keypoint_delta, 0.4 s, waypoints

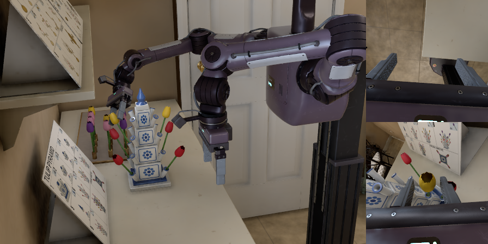R -280 635 1523, -10 55 -83, -69 56 46, 47. L 53 554 984, 0 100 0, -21 0 98, 110. Base. Camera 852, -2 40 92, 100 5 0

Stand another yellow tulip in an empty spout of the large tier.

R502472556493507503494504507 L500500500 B500500500
